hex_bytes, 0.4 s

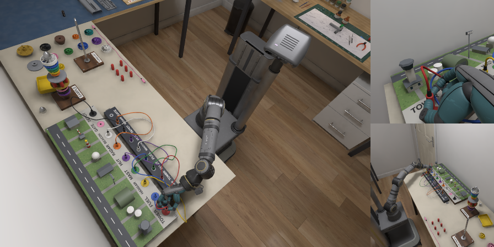R 46 925 192, -17 58 -80, -98 0 21, 2, tips 15 28 90, 15 48 92, 6 37 53. Base. Camera 987, 11 84 53, 99 -13 0

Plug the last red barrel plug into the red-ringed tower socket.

7CA81081E7E87767DEFFF800800800800800800800800800800800800
